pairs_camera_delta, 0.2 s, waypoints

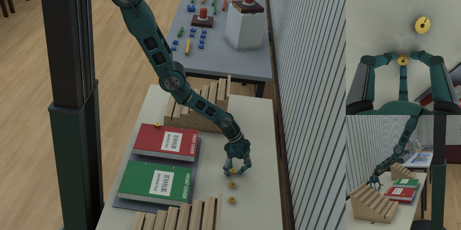R 241 221 1715, -6 82 57, -97 -19 17, 37, tips 0 -27 152, 23 13 153, -23 13 152. Base. Camera 1900, 6 -82 -57

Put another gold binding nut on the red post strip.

position x=+1 y=+1 z=+1 grip=-16 thumb thumb_x=+0 thumb_y=+9 thumb_z=+1 index index_x=-9 index_y=-6 index_z=+0 middle middle_x=+8 middle_y=-5 middle_z=+0
